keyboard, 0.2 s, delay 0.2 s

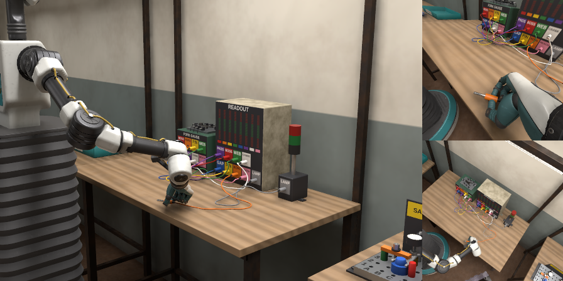R -148 575 1609, -41 89 18, 42 1 91, 2, tips 18 34 106, 19 58 107, 6 44 65, -9 40 58, -21 40 53. Base. Camera 1435, 0 21 98, 100 0 0

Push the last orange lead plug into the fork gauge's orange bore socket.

> d6 r7 w4 k4 e11 j2 x2
